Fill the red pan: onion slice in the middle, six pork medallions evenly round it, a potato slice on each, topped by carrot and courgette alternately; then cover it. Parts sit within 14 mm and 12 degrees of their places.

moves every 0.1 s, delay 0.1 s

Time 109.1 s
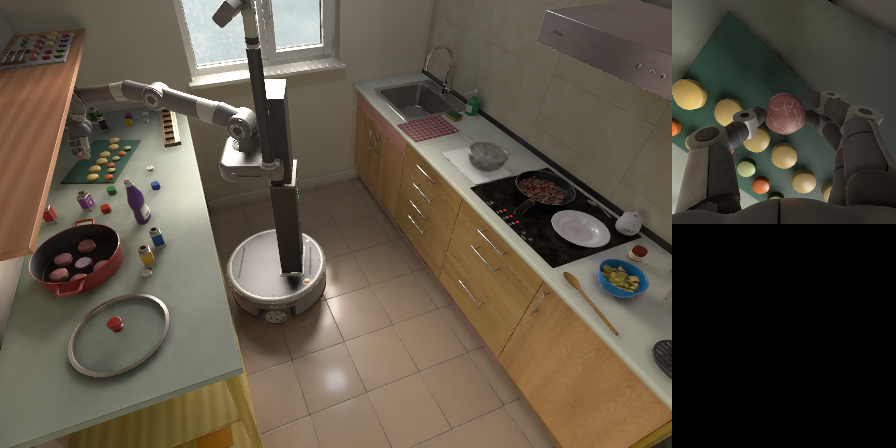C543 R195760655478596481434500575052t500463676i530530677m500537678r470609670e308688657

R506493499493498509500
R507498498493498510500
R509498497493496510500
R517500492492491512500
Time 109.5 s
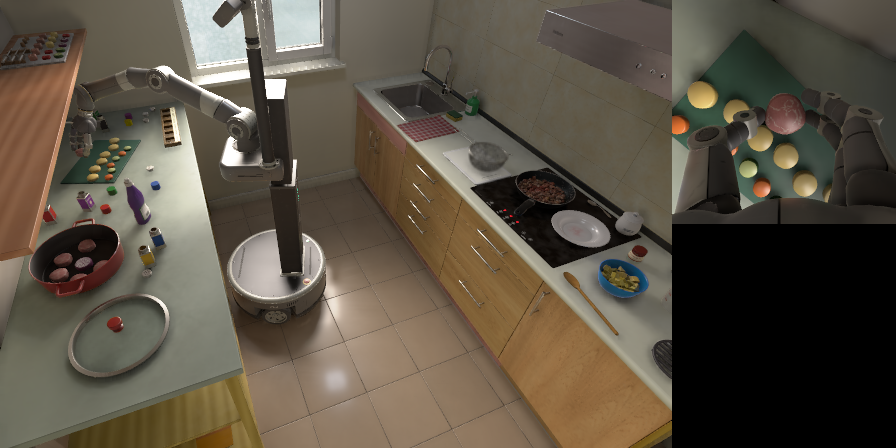C543 R198756654467590471432498573052t500463676i530530677m500537678r470609669e315673664

R524502488492486514500
R532502482496481512500
R539501475500476508500
R544502470503472504500
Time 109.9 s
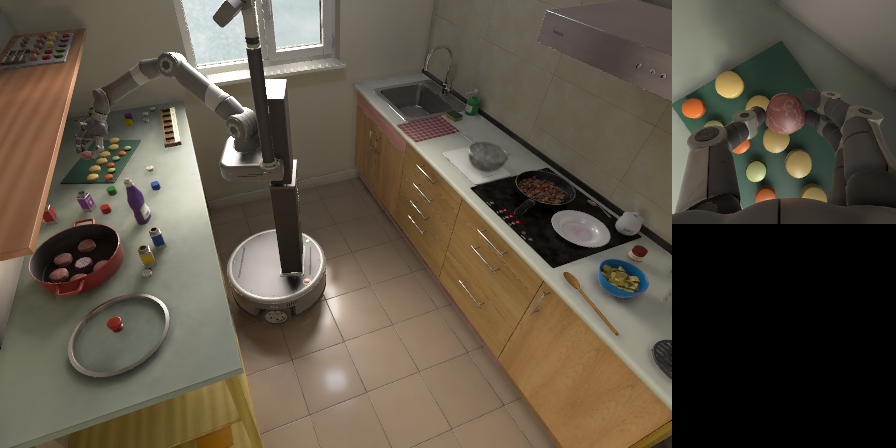C543 R212757646462580454415488550052t500463676i530530677m500537678r470609669e328661679

R544501470505471502500e511491509
R543501470505471501500
R542500468504470500500
R541499465502469500500
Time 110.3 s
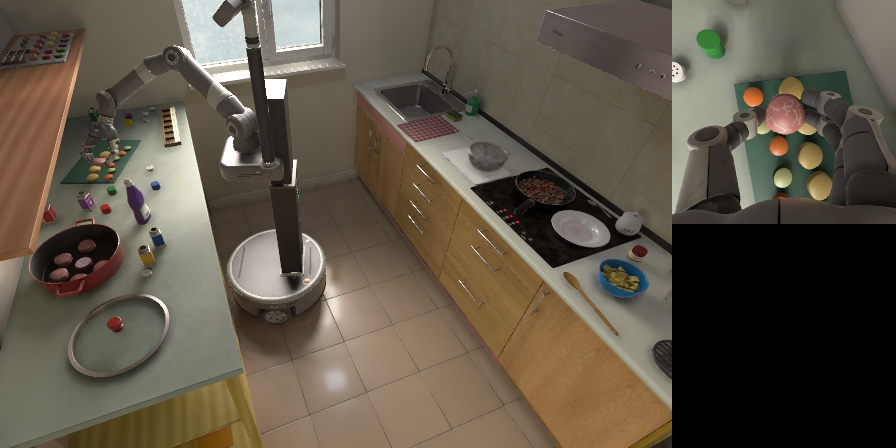C543 R231757632481583447402482508052t500463676i530530677m500537678r470609669e332656681

R539497464500469500500
R536495462498470500500
R534494459496470500500
R531493457494470501500
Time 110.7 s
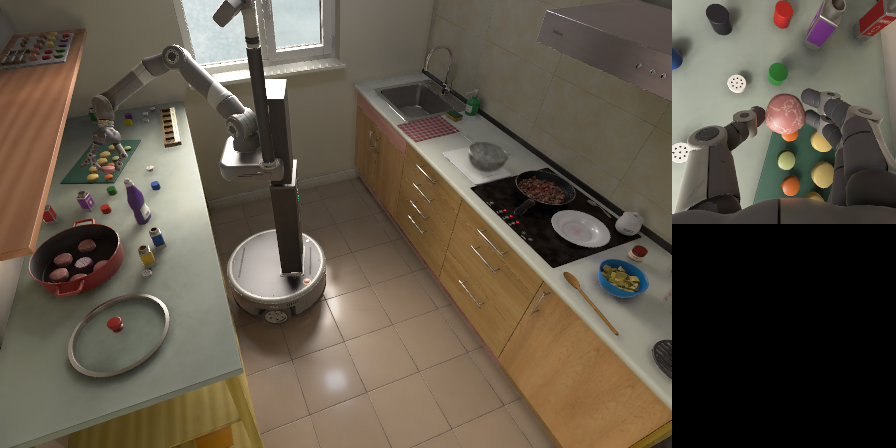C543 R246755617501582443407480469052t500463676i530530677m500537678r470609669e332656681

R528491456493470502500
R525490454492471503500
R523491452491472504500
R520492451490474506500
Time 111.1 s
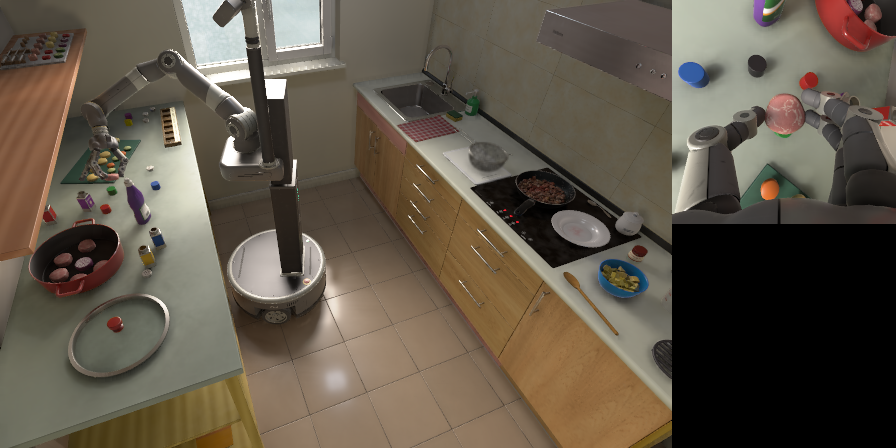C543 R259751597524576440430471435052t500463676i530530677m500537678r470609669e327661677

R519492450489475507500
R518493449489475509500
R516494448489476510500
R515494448488477510500e484519477
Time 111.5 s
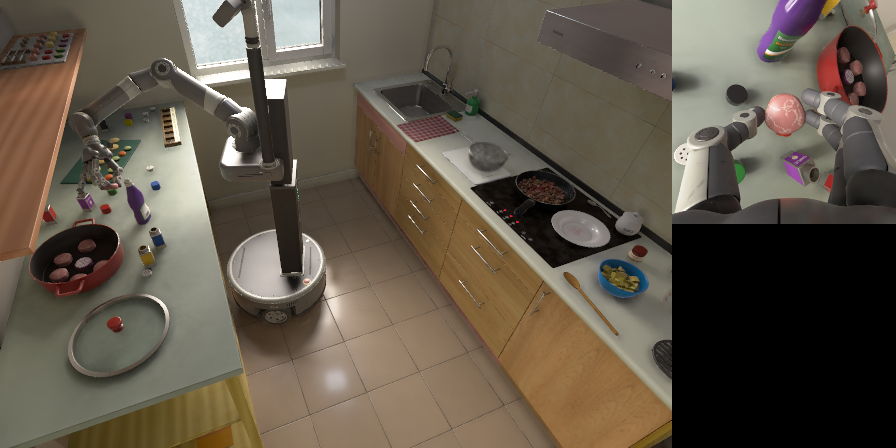C543 R267748574538571441465452420052t500463676i530530677m500537678r470609669e319668669

R514494448488477511500e484521475
R513494448488478512500
R512494447487478512500
R512495447487478512500
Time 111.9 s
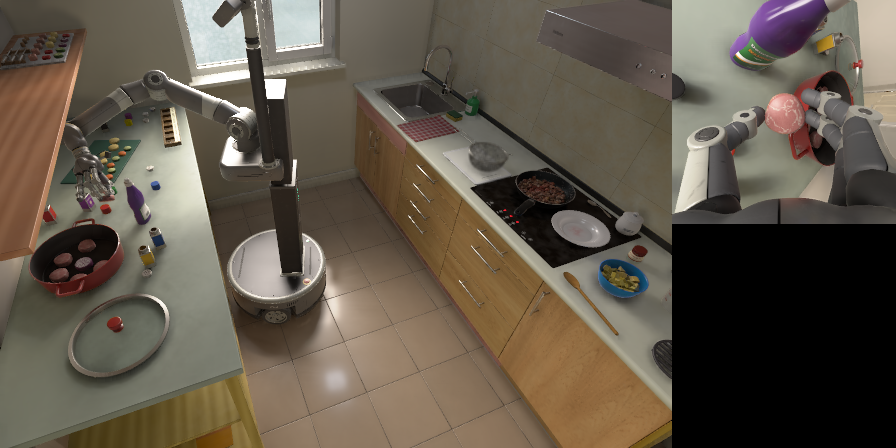C543 R273745551547568444503435424052t500463676i530530677m500537678r470609669e312676658

R511495447487478512500
R512495447487479511500
R512495447488481510500
R511495448493486507500
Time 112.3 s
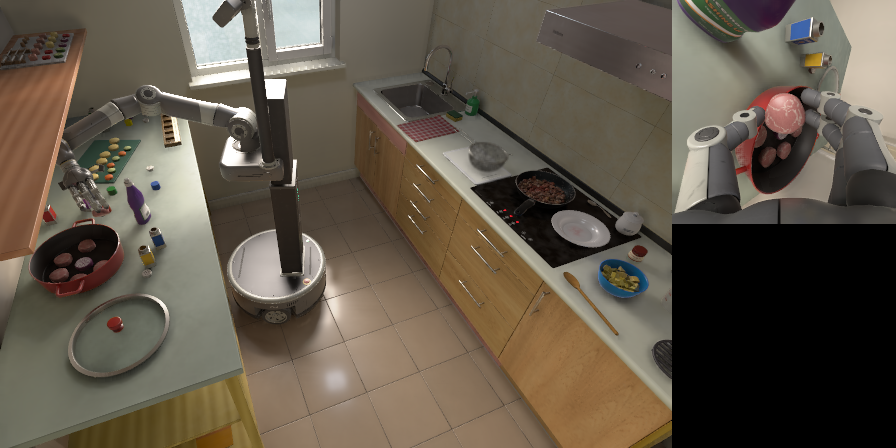C543 R279743528554566448538425446052t500463676i530530677m500537678r470609669e308684638

R511495450501493502500
R509498459507497501500
R506500473510498503500
R503502487511498505500
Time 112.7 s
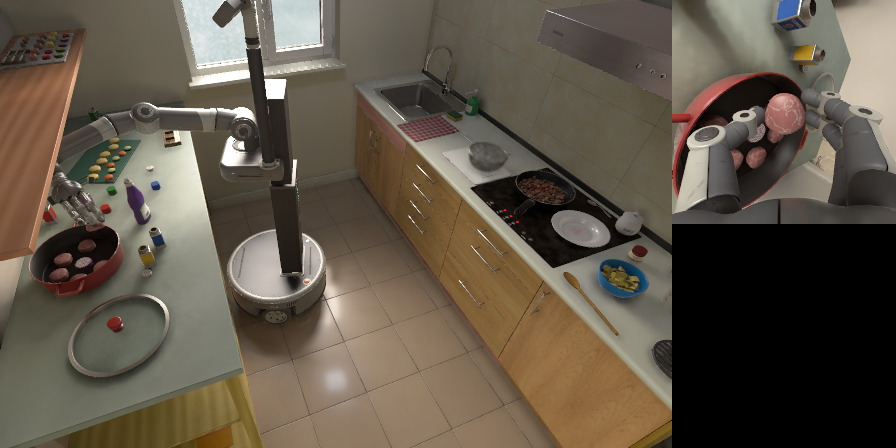C543 R283742507557571459548430447052t500463676i530530677m500537678r470609669e314692606

R501505496510498505500
R500505499506499504500
hold
hold
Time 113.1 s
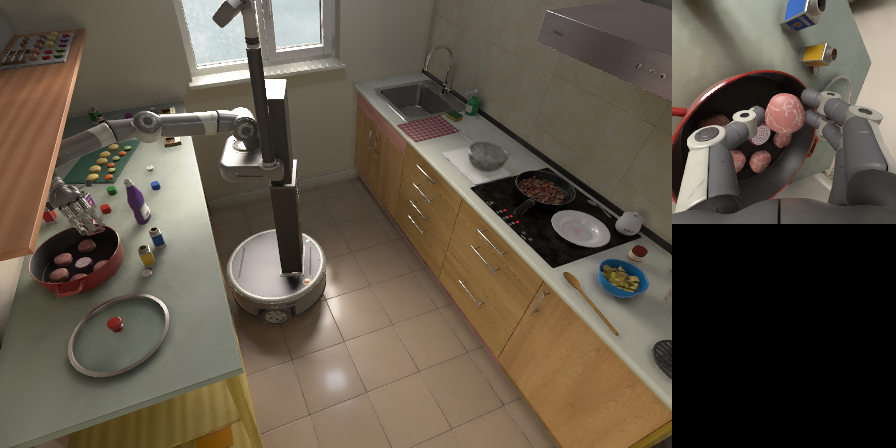C543 R283744506553578467553439441052t500463676i530530677m500537678r470609669e318693598

hold
R501501500501500500500
R501503500502500502500
R500506500504499505500
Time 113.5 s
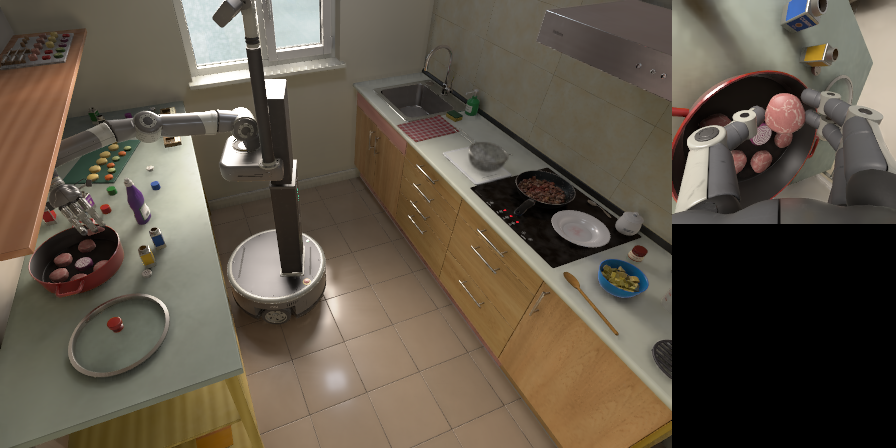C543 R283745506553578468553440441052t500463676i530530677m500537678r470609669e318693597

R501509500507499508500
R502513499509499511500
R501515499511499512500
R501516499511499512500
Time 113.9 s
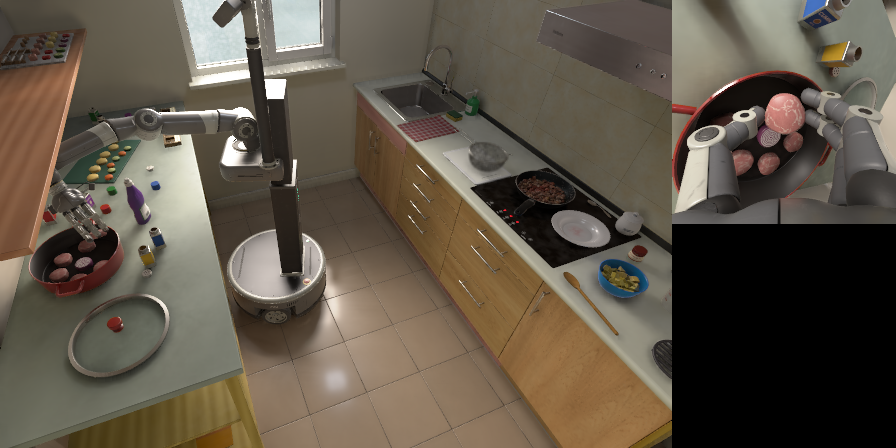C543 R284750506542588478561454436052t500463676i530530677m500537678r470609669e320689596

R502517498511499512500
R502516499510499512500
R501517500509499511500
R501521500507499508500
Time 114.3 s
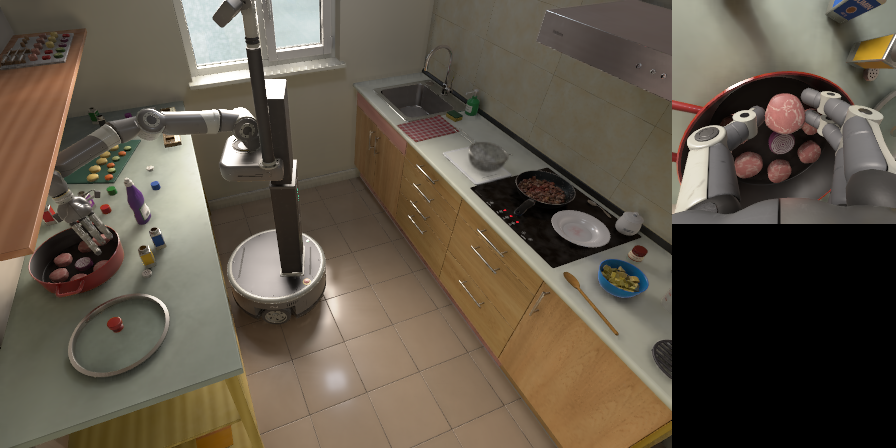C543 R284759506524597495569479431052t500463676i530530677m500537678r470609669e325686589

R501523499504500504500
R500522500
R500516501e495508503
R500510501
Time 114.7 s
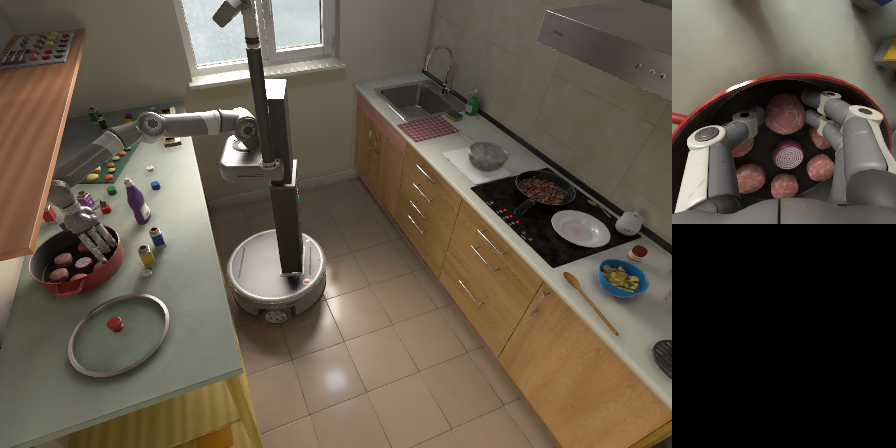C543 R284768506521598499569484430052t500463676i530530677m500537678r470609669e325689588

R500504500
hold
hold
hold
Rt500502500m500497500r500501499
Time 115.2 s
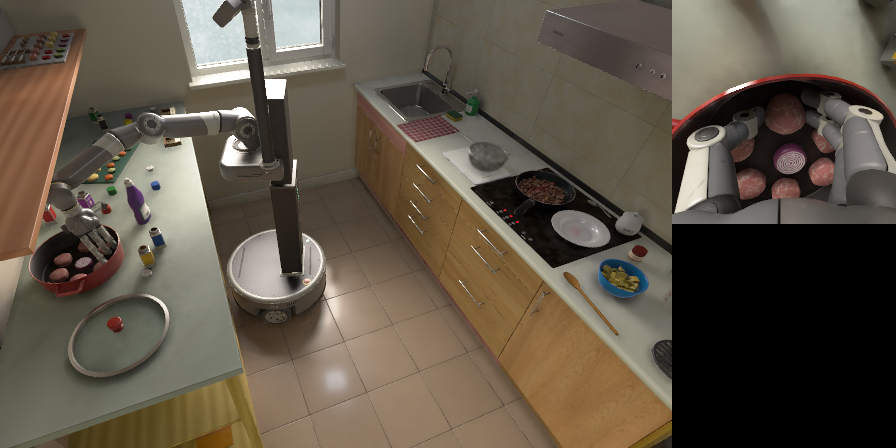C543 R284769506521598498569484430051t500463676i530530677m500537678r470609669e324689588

Rt500499500m500499500r500501500
Rt500498500i500502500m500501500
Rt500497500i500503500m500503500r500501499
Rt500496500i500505500m500504500
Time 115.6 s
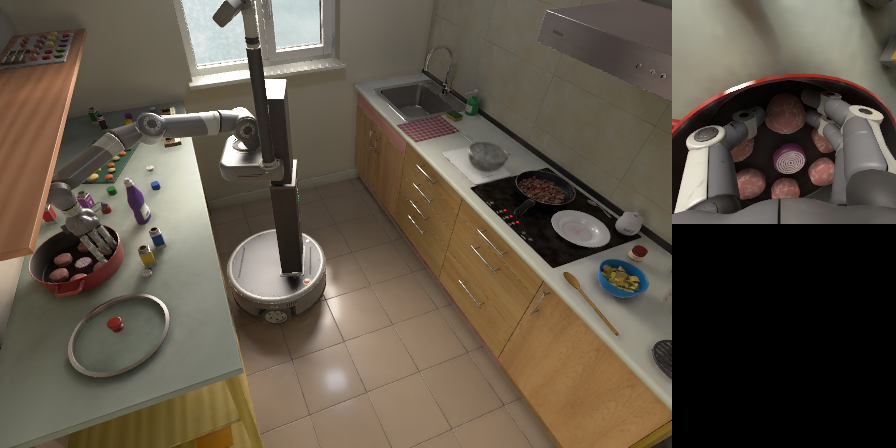C543 R284769506521598498569484430054t500462676i530531677m500539679r470609670e324689588

Rt500494500i500509500m500505500r500504497
Rt500494500m500502499r500510493
Rt500494500m500500499r500512491
R500501501t500495500i500503500r500510492
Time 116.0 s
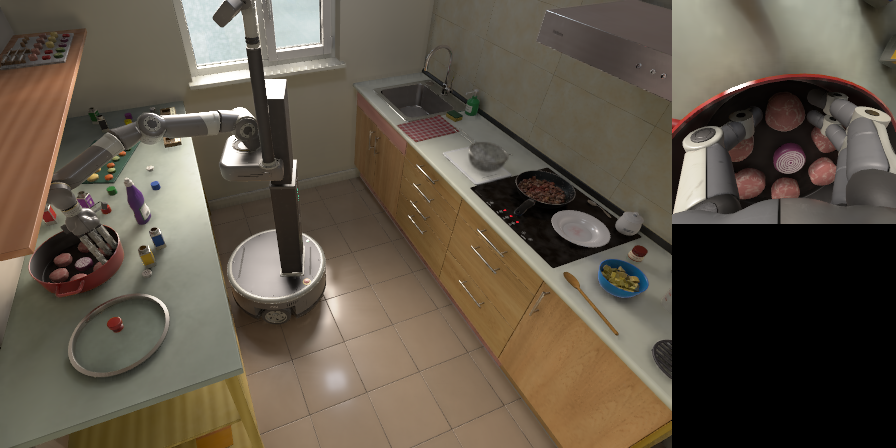C543 R284769506521598498569484430062t500458676i530539678m500543678r470616665e324689588

Rm500499500r500506495
R500497500500500501500t500496501r500504496
R500489500499500502500
R501481501498500506500t500501500
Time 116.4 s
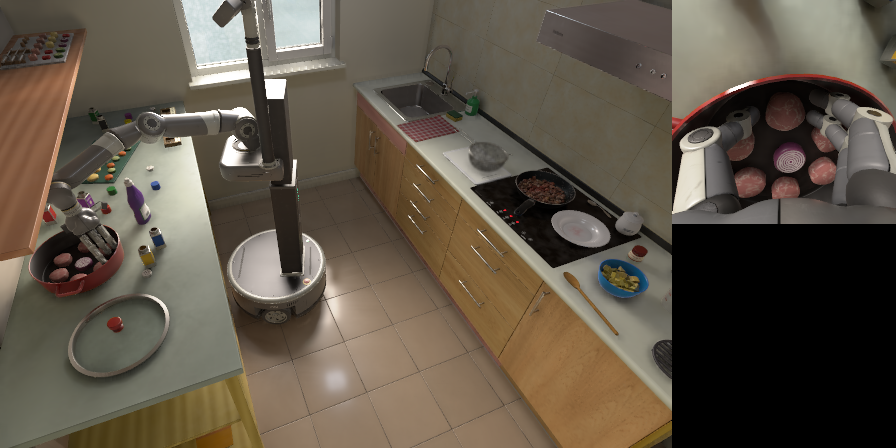C543 R284768506520598498570485430065t500454676i530541678m500542678r470623658e324689589

R501477502496500511500t500503500
R502480501495500515500
R502484501495501517500
R503488501495501517500
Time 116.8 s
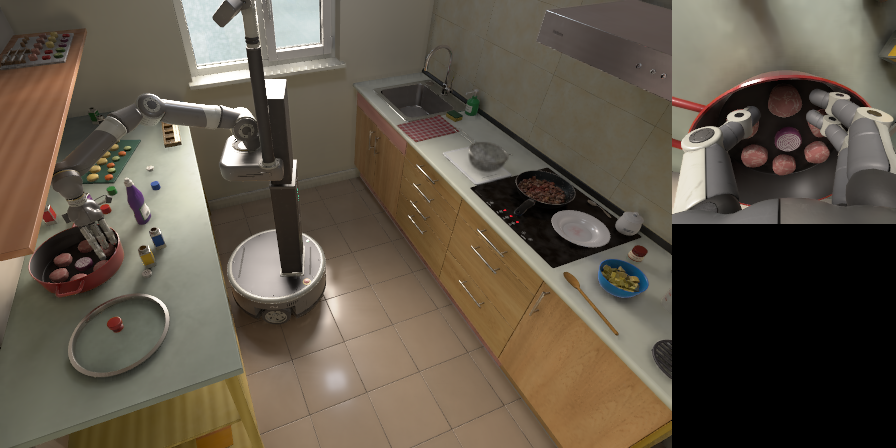C543 R284760506501600493571494430063t500455676i530541678m500542678r470624657e325674597

R503490501494500517500
R501489503494500518500t500502499i500499500m500499500e513469518
R500486504494500518500t500505499i500497500m500497500r500496504
R496478508495500517500t500501499i500500501m500499500r500501500
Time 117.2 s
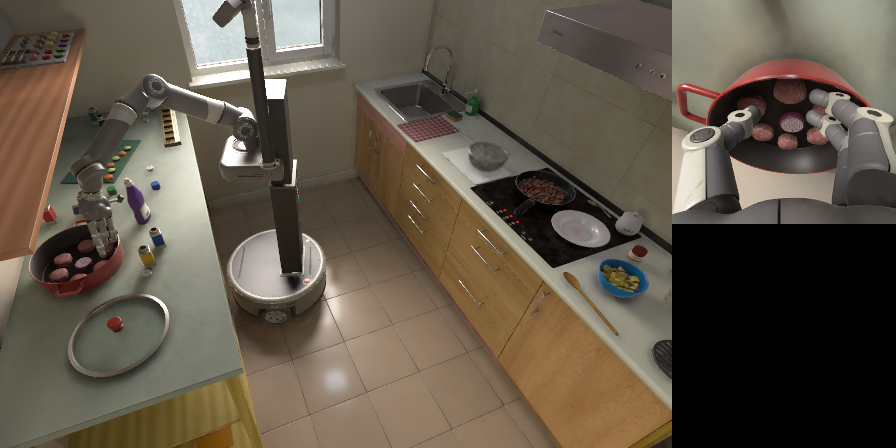C543 R284755507475595484571507430062t500457676i530541678m500541678r470624657e330659606

R491468514496500515500t500504500i500497500m500497500r500497503
R486463520497499511500t500501500i500499500m500499500r500501499
R481463527500499506500t500504500i500497500m500497500r500499501
R478470534501500503500t500499500i500500501m500500501r500502498
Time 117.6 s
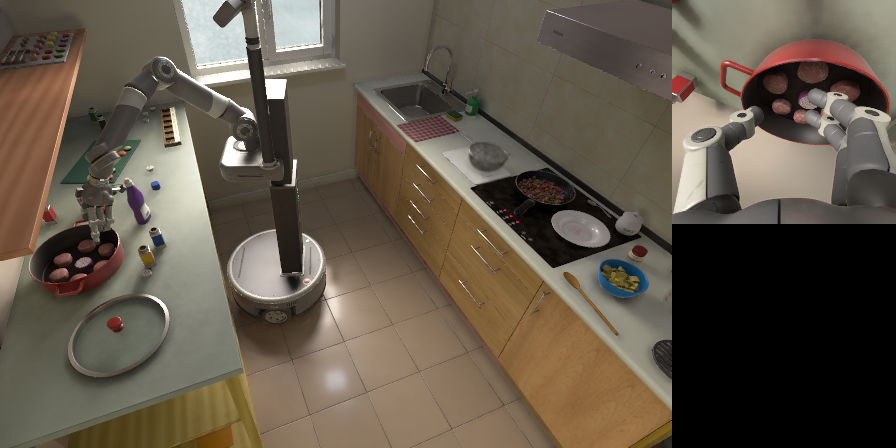C543 R279740514456587479569518430056t500460675i530539678m500539678r470623659e339645614

R477480540502500502500
R477489546503500502500i500501500m500501500e504488529
R478496549503500502500r500503497
R478503550503500502500
